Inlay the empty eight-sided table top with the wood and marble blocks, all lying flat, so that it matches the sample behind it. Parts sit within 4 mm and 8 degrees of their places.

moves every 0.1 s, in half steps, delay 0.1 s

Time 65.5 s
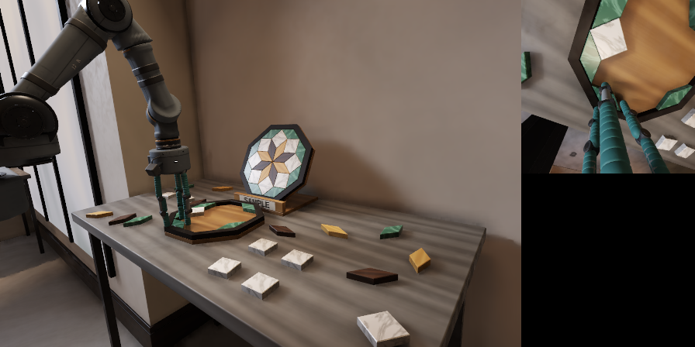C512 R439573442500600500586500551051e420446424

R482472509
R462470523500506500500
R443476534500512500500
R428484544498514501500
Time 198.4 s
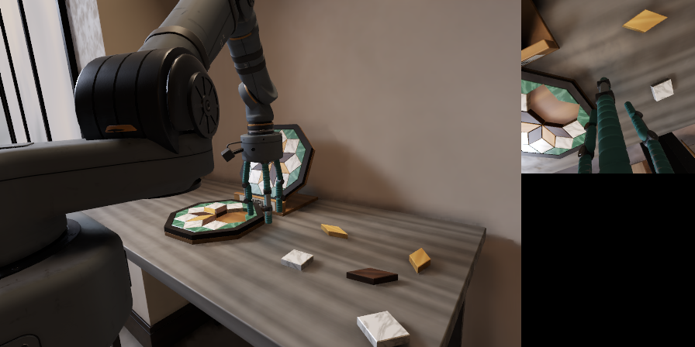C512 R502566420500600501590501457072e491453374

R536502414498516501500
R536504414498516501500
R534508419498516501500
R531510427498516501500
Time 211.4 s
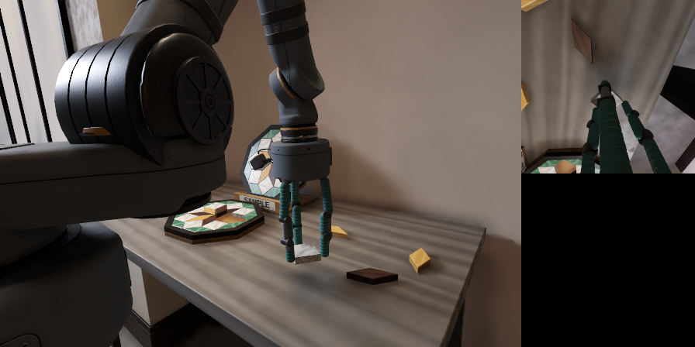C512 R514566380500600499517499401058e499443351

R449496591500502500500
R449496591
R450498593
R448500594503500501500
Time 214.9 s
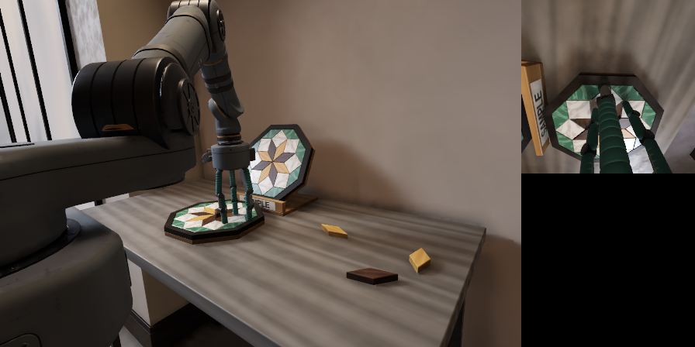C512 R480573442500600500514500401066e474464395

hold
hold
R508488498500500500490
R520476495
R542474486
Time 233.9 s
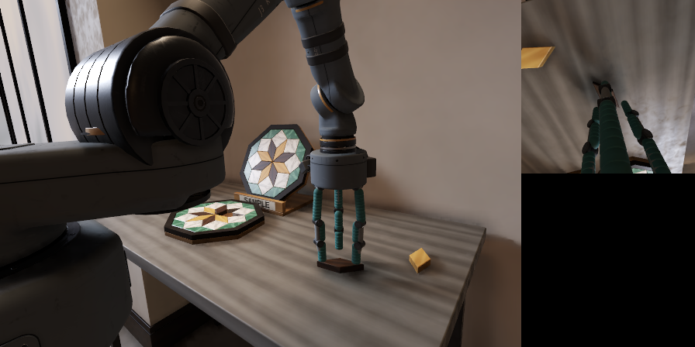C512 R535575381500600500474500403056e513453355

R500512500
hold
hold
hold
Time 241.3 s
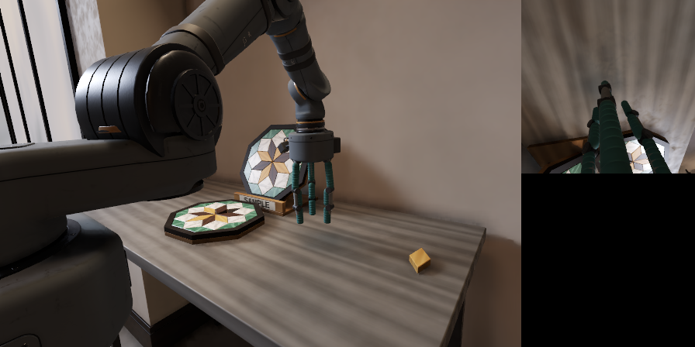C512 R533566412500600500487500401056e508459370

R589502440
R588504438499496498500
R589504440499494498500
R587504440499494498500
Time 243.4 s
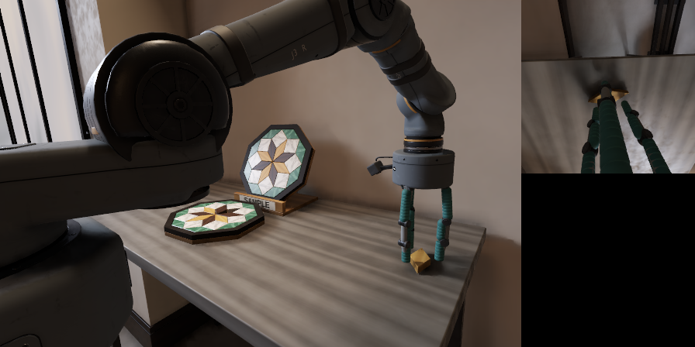C512 R574577383500600500496500400056e532473355

hold
hold
R500502500500500500482
hold
R500502500
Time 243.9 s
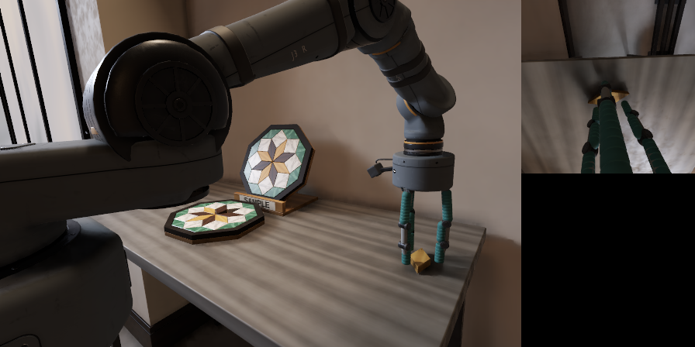C512 R574578383500600500496500400052e532473355

hold
hold
hold
hold
hold
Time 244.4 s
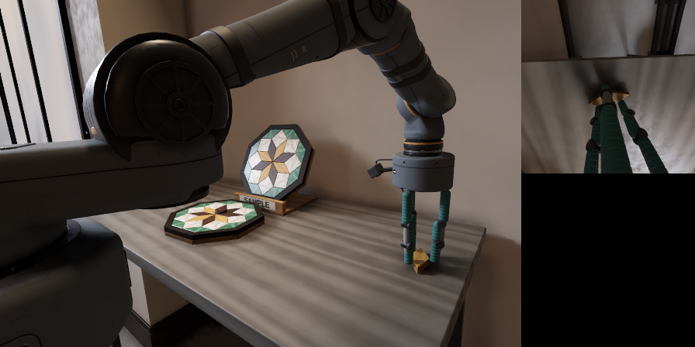C512 R574578383500600500496500400041e532473355

R494486505
R484470512500502500500
R465464528500506500500
R447468541500508500500
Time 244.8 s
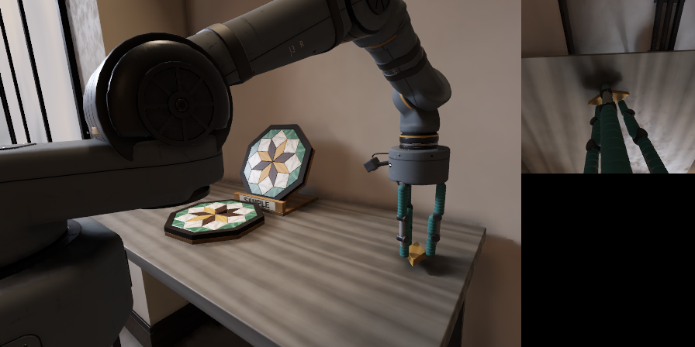C512 R570573386500600500493500400041e529469356

R431476555500508500500
R420482561498510501500
R418486564498510501500
R418488564501510502500e455486535
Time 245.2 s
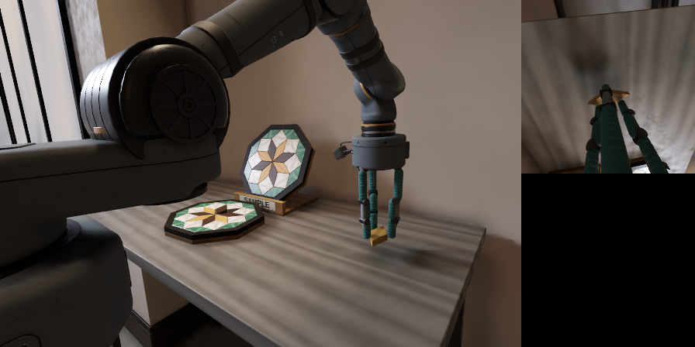C512 R554568399501600499486500401041e519462364

R418492564501510502500e456490532
R419494561500510500500
R416496565500510500500
R416496565501510502500
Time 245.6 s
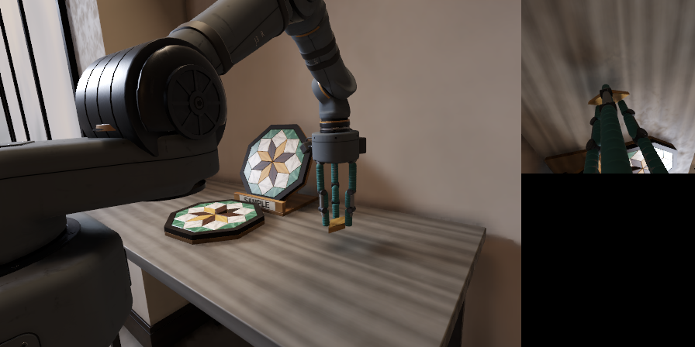C512 R536567413501600500479500402041e508460372

R418496564501508502500
R420496563501508502500
R418498564501510502500
R416498565500510500500
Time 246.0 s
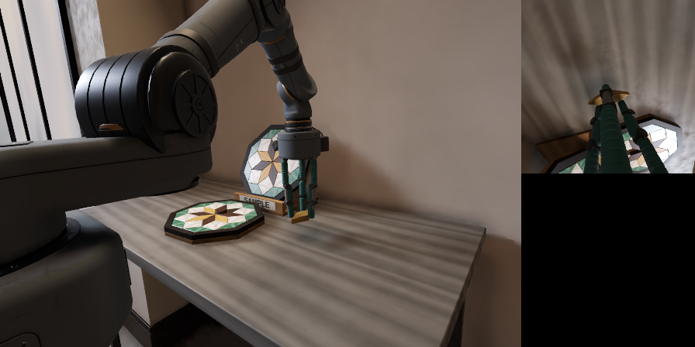C512 R518566427500600500472500404041e498460381

R418500564500510500500
R418500564501510502500
R418500564501510502500
R418500564500510500500
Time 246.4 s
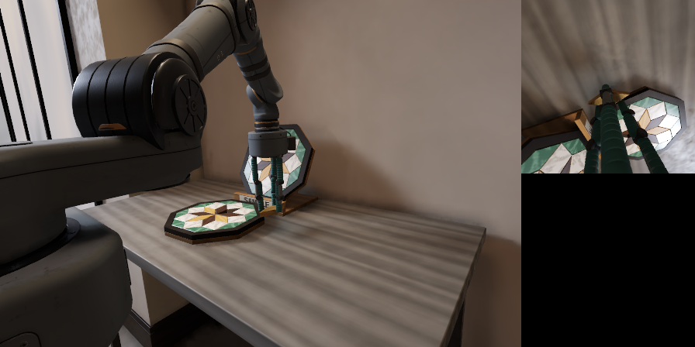C512 R500566441499600499464499407041e486464391

R418502564502510499500
R419504561502510499500
R424504559502510499500
R431506555501508502500
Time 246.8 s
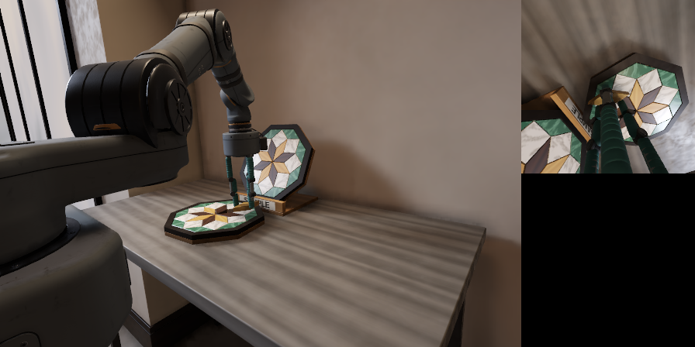C512 R482567454500600500457500410041e474469401

R444508545501508502500
R457508534502510499500
R475508521
R487508511502504499500
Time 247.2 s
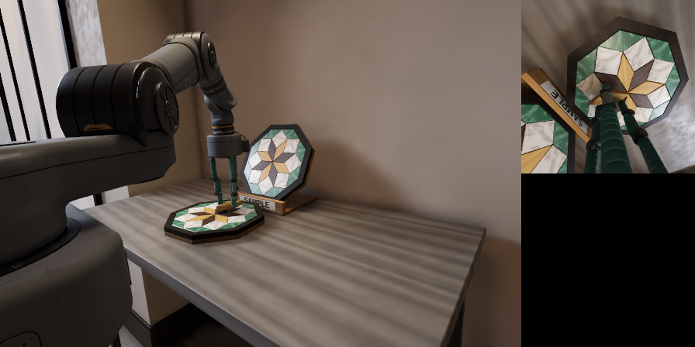C512 R472568462500600500452500413041e466475406

hold
hold
hold
R500500500
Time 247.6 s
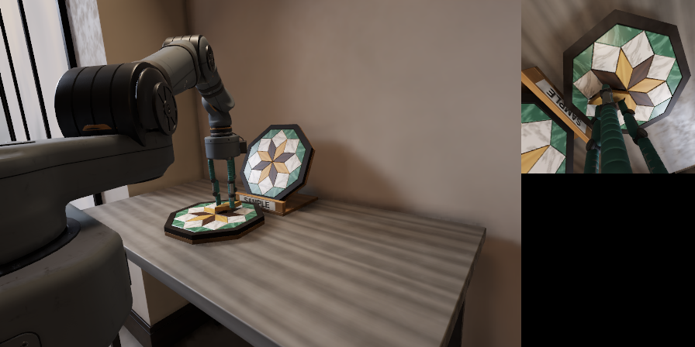C512 R472569462500600500451500413041e466476407

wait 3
R501506502
R504510503500502500500
R503512501
R501512502
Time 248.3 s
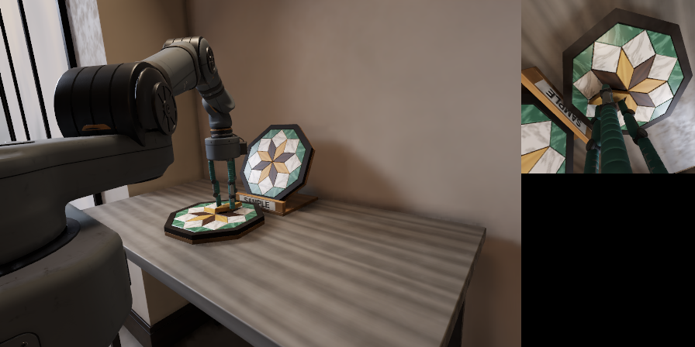C512 R472570463500600500450500413041e466477407

R500510500
R500508500
R500508500
R500506500
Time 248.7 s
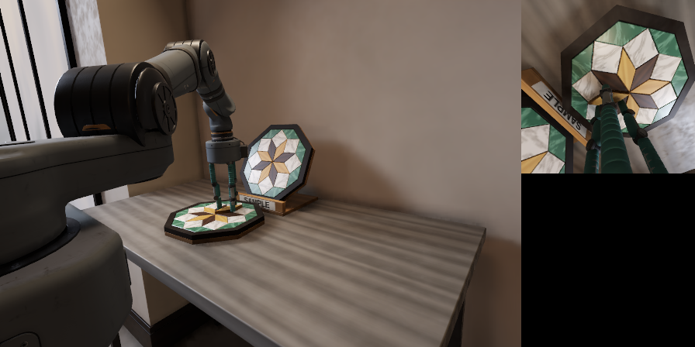C512 R472573463500600500450500413041e466478407

hold
R500502500
hold
hold
R500500500500500500509
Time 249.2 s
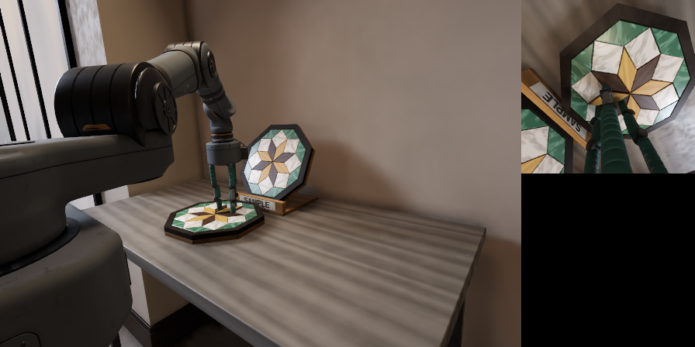C512 R472573463500600500450500413041e466478408

hold
hold
hold
hold
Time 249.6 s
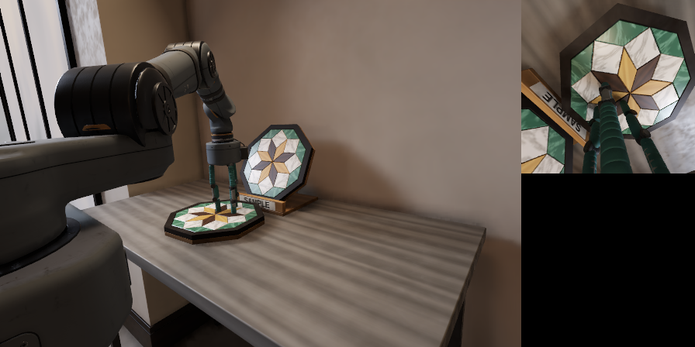C512 R472573463500600500450500413050e466478408

hold
R500490500500500500535
R499478498
R496460495
R491444491
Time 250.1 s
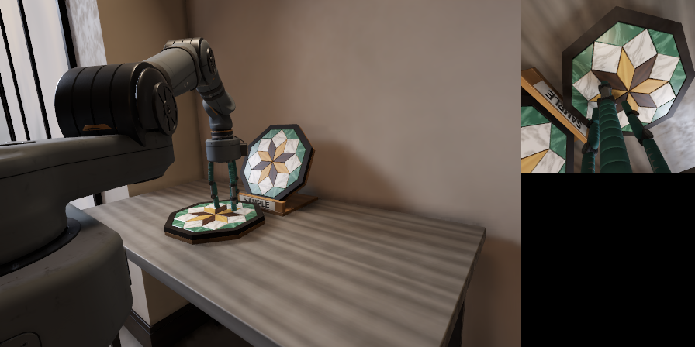C512 R472569462500600501450500413066e466475406

R485428483498500501500
R477418476
R471418467e487442464
R466424461e486446462
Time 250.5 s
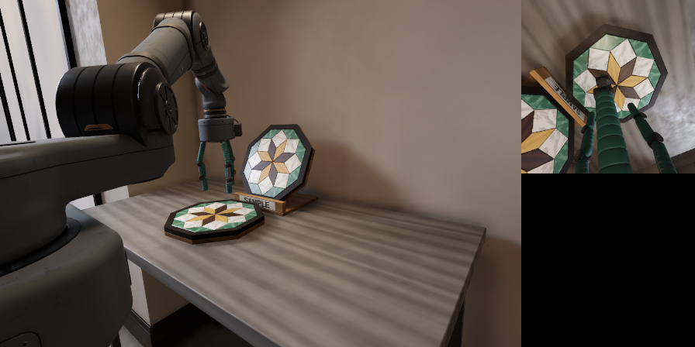C512 R467552458500600501450500413085e464463400

R469440464e488458466
R476460474e489470477
R486480485
hold
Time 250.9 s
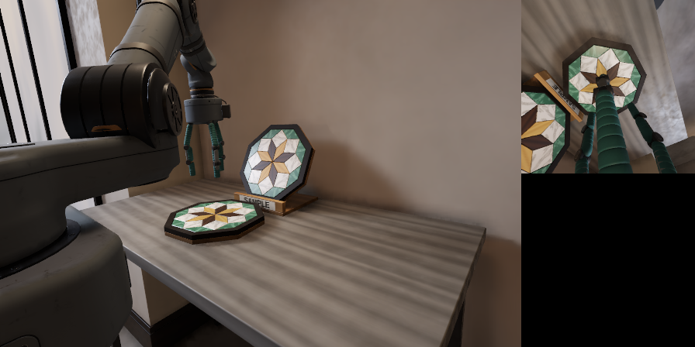C512 R462542452500600501450500413085e462455394

hold
hold
hold
hold
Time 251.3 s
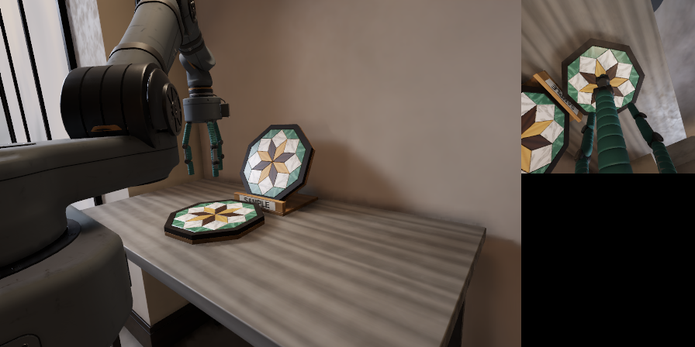C512 R462542452500600500450500413085e462455394

hold
hold
hold
hold
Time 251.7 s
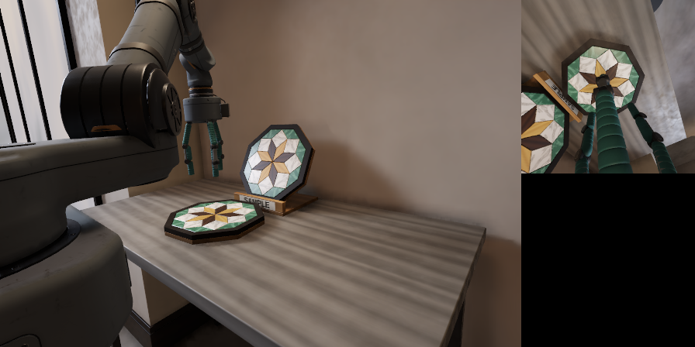C512 R462542452500600500450500413085e462455394

hold
hold
hold
hold
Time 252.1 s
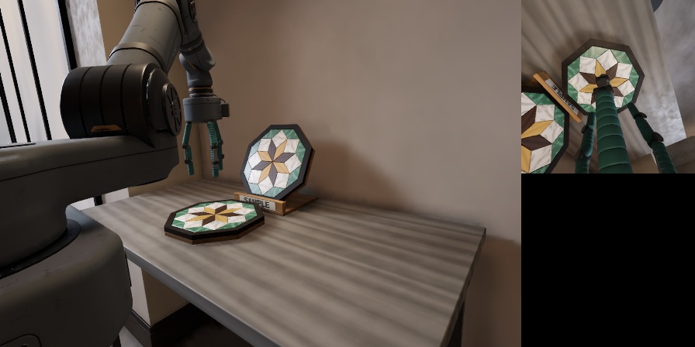C512 R462542452500600500450500413085e462455394

done
